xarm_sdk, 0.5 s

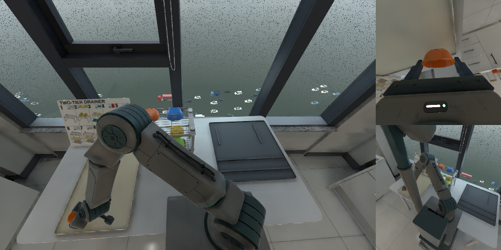R 146 598 80, 7 66 -75, -96 25 13, 81. Base. Camera 1 146 790, 66 -4 -75, -6 -100 0
arm.set_servo_cartesian([145.5, 598.5, 79.7, 170.3, 40.6, -110.7])
arm.set_gripper_position(623)
base.move(0.0, 0.0, 0.0)

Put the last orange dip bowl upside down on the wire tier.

arm.set_servo_cartesian([173.8, 589.6, 105.5, 156.7, 27.5, -159.7])
arm.set_gripper_position(604)
base.move(0.1, 0.0, 0.0)
